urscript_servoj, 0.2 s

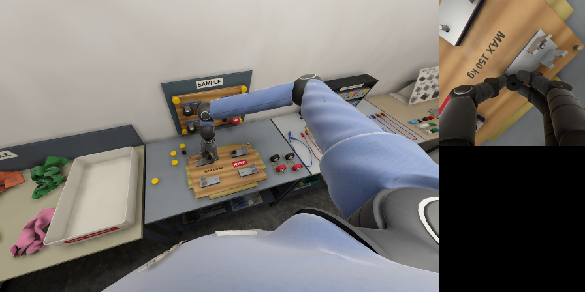R joints 77 29 -103 105 -75 -16 127, 654 -76 62, 0 -1 -100, 78 63 0, 17, tips 0 -20 176, 15 17 177, -15 20 177. Torso joints 857. Camera 131 -22 865, 60 -13 -79, -22 -98 0
servoj([1.3489, 0.4993, -1.8006, 1.8347, -1.3010, -0.2852, 2.2101])
rq_move(227)
set_thumb([0.000, -0.020, 0.176])
set_index([0.015, 0.017, 0.177])
set_middle([-0.015, 0.020, 0.177])
set_torso([0.857])

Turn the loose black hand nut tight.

servoj([1.3193, 0.5056, -1.7607, 1.8288, -1.3210, -0.2997, 2.6321])
rq_move(252)
set_thumb([0.000, -0.003, 0.169])
set_index([0.015, 0.008, 0.174])
set_middle([-0.015, 0.010, 0.173])
set_torso([0.858])
